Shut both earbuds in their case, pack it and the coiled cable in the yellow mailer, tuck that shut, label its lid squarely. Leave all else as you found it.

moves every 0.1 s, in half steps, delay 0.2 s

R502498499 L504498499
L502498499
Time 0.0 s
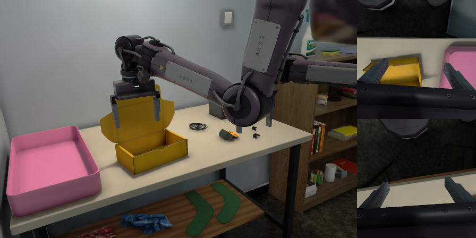C519 R563588475500600500407500462110e646541439 L469569450500600500407500462110e539541398

L498494501501504504500
R504500499 L493490503502510510500
L487486505501514515500e490498485
L481480507501520521500e483498478
L474474512502528527500e483498472
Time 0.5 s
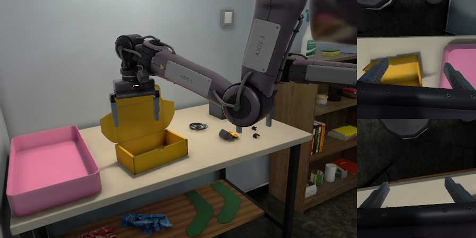C519 R563588475500600500407500462110e646541439 L468568450497600501406497466110e539541397

L473466519500538534500e479496467
L472454528499544543500e474492459
L475444537499548549500e467488452
L483436545500546551500e460482451
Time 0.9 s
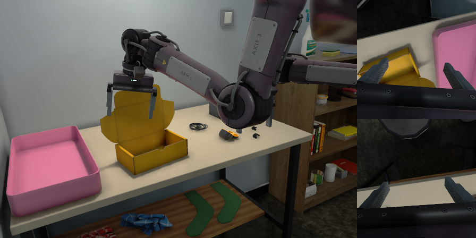C519 R563588475500600500407500462110e646541439 L462563453477597504403478486110e535540391

L492434552502542551500
L502432557507534547500
L512434560515524539500
L520436561521516533500
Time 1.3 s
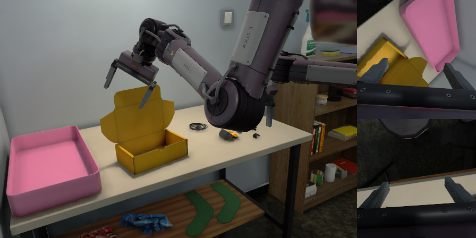C519 R563588475500600500407500462110e646541439 L458550463446582517420443518110e526536379

L529442560529512526500e438454472
L535454553534508517500e443452474
L541466547535508508500e450452480
L546474543534510500500e451448484
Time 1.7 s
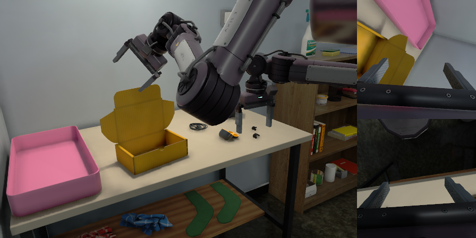C519 R563588475500600500407500462110e646541439 L461536477430562537440422517110e513527371

L553484538532510494500e454446485
L560498529528512490500e455442489
L563508521526514484500e460438489
L564520512522514479500e462436491
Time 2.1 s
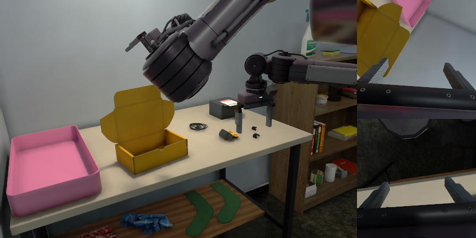C519 R563588475500600500407500462110e646541439 L471531486432549555442419500110e500514367

L564530500518512474500e466432494
L563540487515510471500e468428495
L561548475509508467500e471424498
L555552465502504465500e474424499
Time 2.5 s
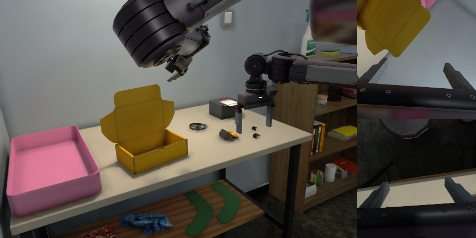C519 R563588475500600500407500462110e646541439 L484535489446547569430429493110e491498365

L549552454498500465500e478424504
L544554445495498463500e483424506
L536554435492494462500
L528550427489490464500
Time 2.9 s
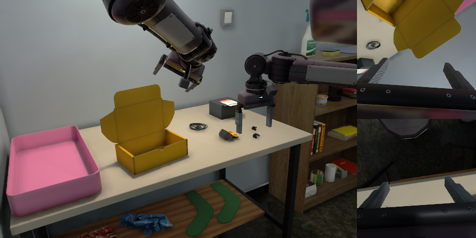C519 R563588475500600500407500462110e646541439 L496547482461557572414450494110e485481365

L525546424486486467500
L518540423484484470500
L514536422485482471500
L508530424484480474500
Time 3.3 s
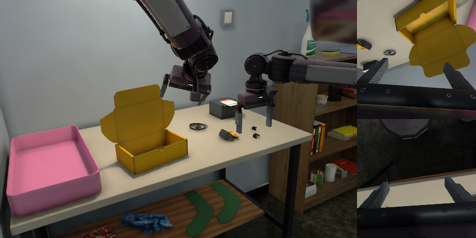C519 R563588475500600500407500462110e646541439 L502558467474571565404474490110e483465366

L508524429485480478500
L505518434485482482500
L503514439486482484500
L501510446489482487500
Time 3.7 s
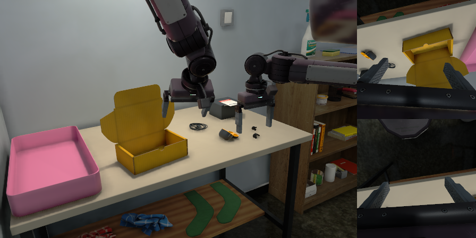C519 R563588475500600500407500462110e646541439 L504565450481583553403492478110e484452369

L500506455490486491500
L502504465491490493500
L502502476494492496500
L503500484497494497500
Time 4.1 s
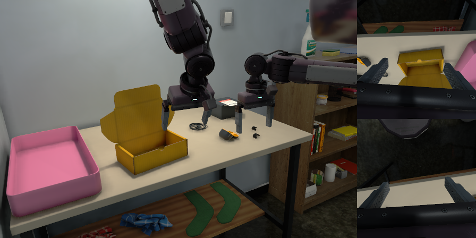C519 R563588475500600500407500462110e646541439 L504568438484589542406499466110e486445371

hold
hold
hold
hold
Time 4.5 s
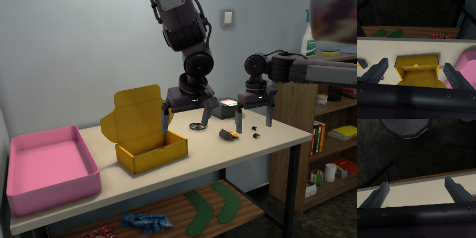C519 R563588475500600500407500462110e646541439 L504568435484591539407500462110e486443371

hold
L504498499
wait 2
L496498512
L488498532
L477498558
L465498579
L459498586
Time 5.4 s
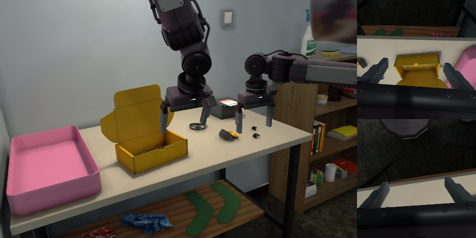C519 R563588475500600500407500462110e646541439 L502568438484591539407500462110e485446370

L462498580
L474496561
L486496537
L496498517
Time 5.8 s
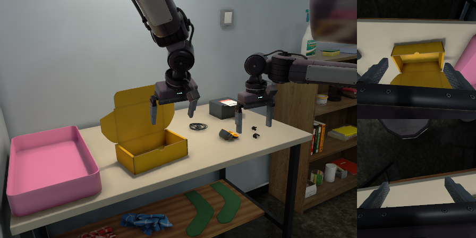C519 R563588475500600500407500462110e646541439 L494568457485591539407501462110e483468366

hold
hold
hold
B502503503
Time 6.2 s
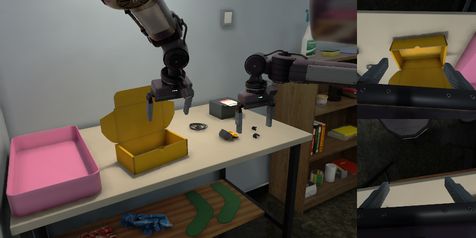C519 R563588475500600500407500462110e646541439 L491568462484591539407500462110e484478366

B507511513
B514522527
B521533541
B526542551
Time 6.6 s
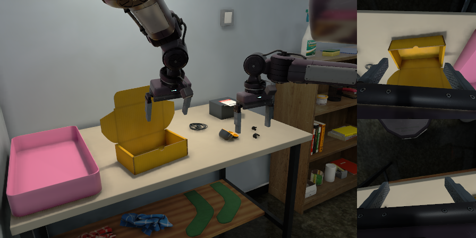C519 R560588474500600500408500461110e643541440 L489568460483591539408500461110e483478365

B529547556
B530549558
B529548558
B525543553
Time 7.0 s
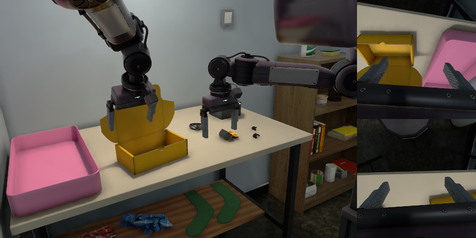C519 R528589469500600500415500448110e616541447 L460569445478591536415500448110e468478349

B521536543
B516526532
B510515519
hold
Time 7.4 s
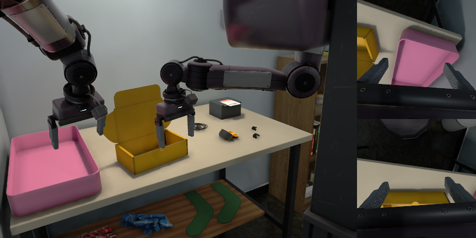C519 R495588456501600500424501435110e586541449 L431569421473591532424501435110e455477329

hold
hold
hold
hold
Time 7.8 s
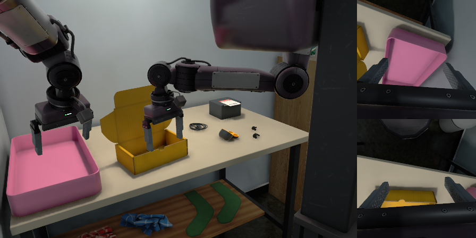C519 R489588454500600500427500432110e580541449 L427568416472591531426500432110e453478324

L494502496
hold
hold
hold
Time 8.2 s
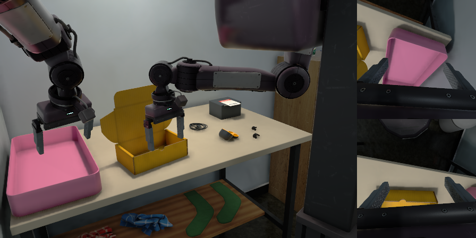C519 R489588453500600500426500432110e579541449 L426569416472591531427500432110e453478325

hold
R497498510505484502460
R489498523513466506460
R484498538520446508460
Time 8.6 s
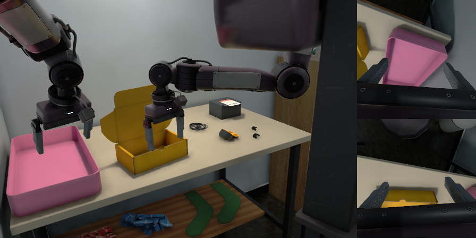C519 R489588454500600500426500432110e580541449 L427568417472591531427500432110e453478324

R481498547524430508500
R485498552526422507500
R488498554527420505460
R490498553530422500460
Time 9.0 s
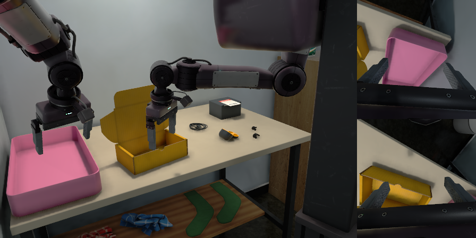C519 R485588461493599513458509410102e580541457 L426568416472591531427500432110e453478324

R494498551528422496467
R498502552530422493500
R501504553529422491500
R508506555527422488500
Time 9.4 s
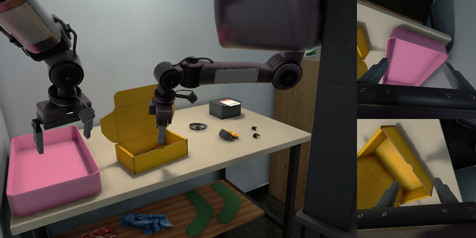C519 R483588473481595526517529406070e582538470 L427568417472591531427500432110e453478324

R514508555528424483500
R519510557527424481500
R524514559526424479500
R531516561528424477500
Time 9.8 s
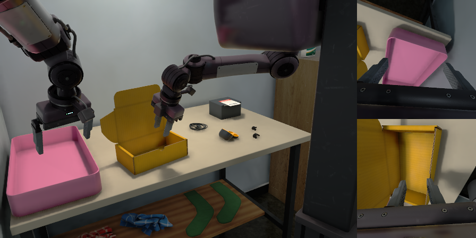C519 R484590485472590532569542441040e585532485 L426568417472591531427500432110e453478324

R539518564527424475500
R549520567524424474500
R556522571522424473500
R566522574520424469500
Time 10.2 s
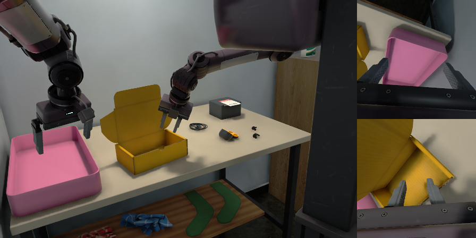C519 R490594499469589534594534499040e589520501 L426568417472591531427500432110e453478324

R575522576520426467500
R585524579518426468500
R594524580515426467500
R602520579513430465500
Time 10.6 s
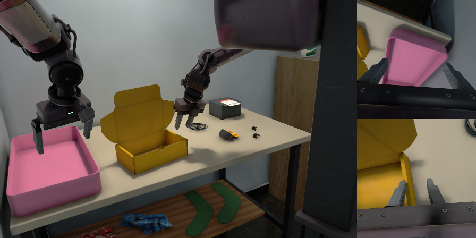C519 R504599515471591530582507556040e596507512 L427568417472591531427500432110e453477324

R607518575509434467500
R609514570503436469500
R612512565501440470500
R616508559498444473500
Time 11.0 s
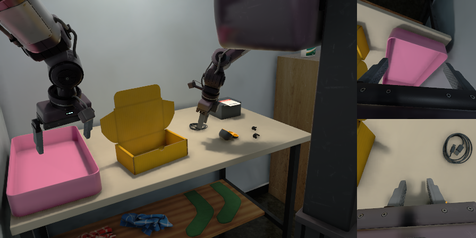C519 R526604533480595525541484590040e605497516 L427568417472591531427500432110e453477324

R620506553495446474500
R623502548493448475500
R624498541492448478500
R628496534487450481500
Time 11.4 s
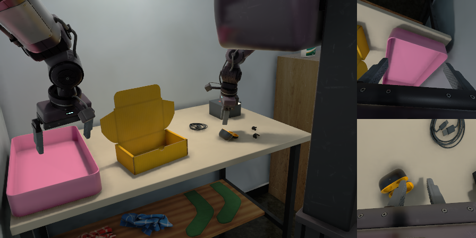C519 R551606546491598517494482598040e613489517 L427568417472591531427500432110e453477324

R622492525486456484500e525474497
R597492515487466488500
R567494507491476493500
R534496500
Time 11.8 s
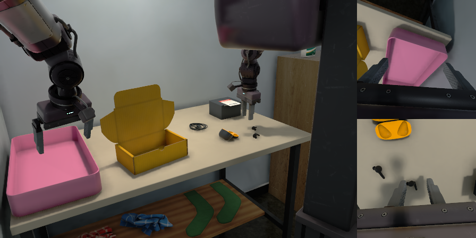C519 R579606554501600507457494590040e621483516 L427568417472591531427500432110e453477324

R510498498499498498500
hold
R499498498500500500500
R499500498
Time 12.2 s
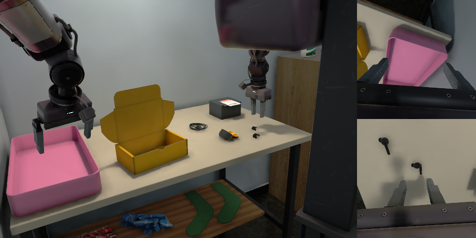C519 R588605555504600503447500585040e623482516 L427568417472591531427500432110e453478324

R494508496
R488518490
R480530486
R475538486
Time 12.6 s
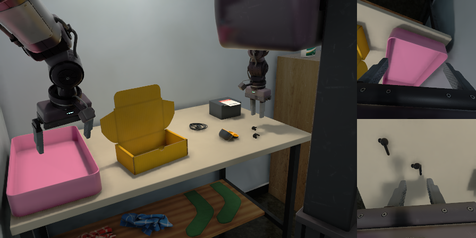C519 R588606555504600502447500585040e622482516 L427568417472591531427500432110e453478324

R481540488
R489536493
R499528496
R501518497
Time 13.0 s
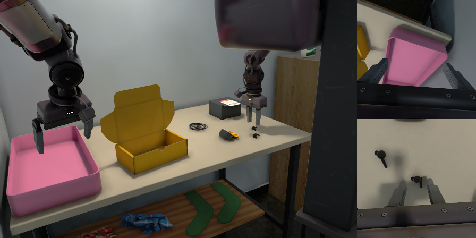C519 R583614552504600502447500585040e616487517 L427568417472591531427500432110e453478324

R501510497
R502502499
R502498499
hold
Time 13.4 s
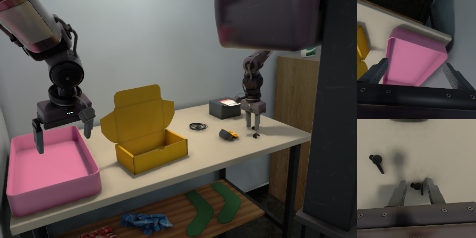C519 R582619552504600502447500585040e613491517 L427568417472591531427500432110e453477324

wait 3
R501496497
hold
R502498499
hold
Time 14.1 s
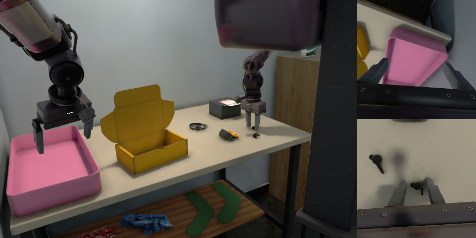C519 R582618552504600502447500585040e614490517 L427568417472591531427500432110e453477324

hold
R501500497
R501502497
R502502499
R502504499
R501504497
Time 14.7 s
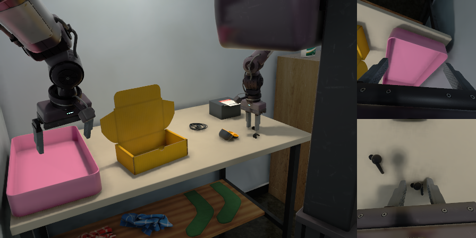C519 R583619552504600503447500585040e613491517 L427568417472591531427500432110e453477324

R500504496
R501504497
R501504497
R501502497
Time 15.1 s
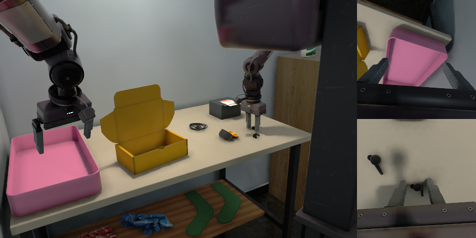C519 R583620552504600503447500585040e613491517 L427568417472591531427500432110e453477324

R502502499
R502504499
R502504499
R502498499
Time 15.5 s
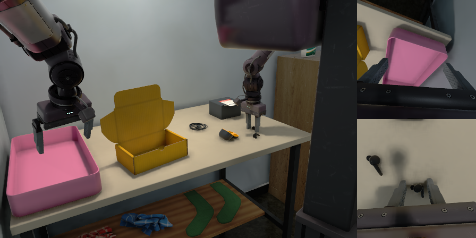C519 R583621552504600502447500585040e612492517 L427568417472591531427500432110e453477324

hold
R500500500
hold
hold
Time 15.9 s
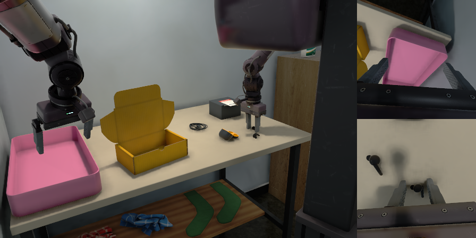C519 R583621552504600502447500585040e612492517 L427568417472591531427500432110e453478324

hold
hold
R502500499498498501497
hold
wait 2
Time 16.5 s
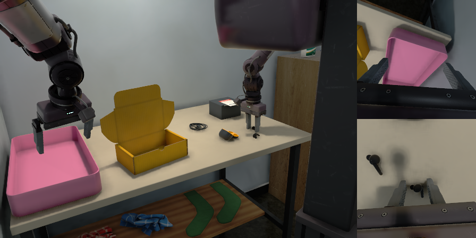C519 R583621552504600502447501585040e612492517 L427568417472591531427500432110e453478324

hold
R501500497500500500497
hold
R501500497500500500497
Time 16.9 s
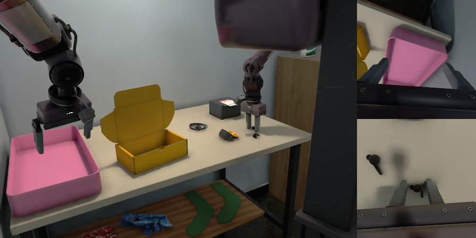C519 R583621552503600502447500585034e612492517 L427568417472591531427500432110e453478324

hold
R501500497500500500497
hold
R501498497500500500497
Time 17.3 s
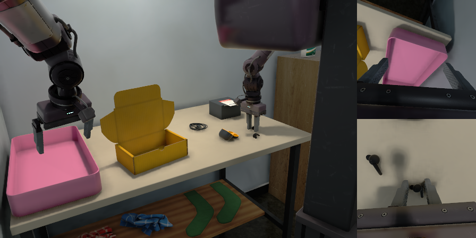C519 R583621552503600502447500585028e612492517 L427568417472591531427500432110e453478324

hold
R502500499500500500497
hold
hold
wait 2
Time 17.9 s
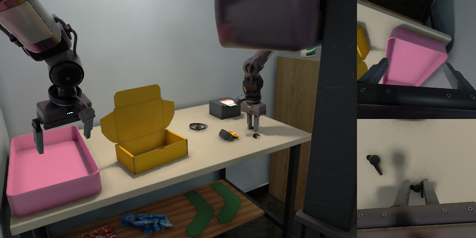C519 R583621552503600502447500585026e612492517 L427568417472591531427500432110e453477324

R502484499
R502468499
R502464499
R498466501503502501500
R481472511507506502500
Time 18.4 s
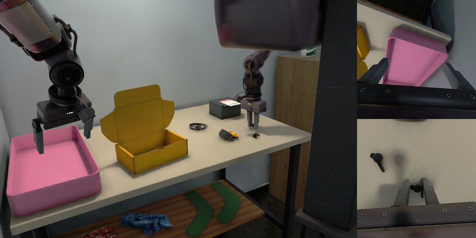C519 R583617552503600502447500585026e614490517 L427568417472591531427500432110e453478324

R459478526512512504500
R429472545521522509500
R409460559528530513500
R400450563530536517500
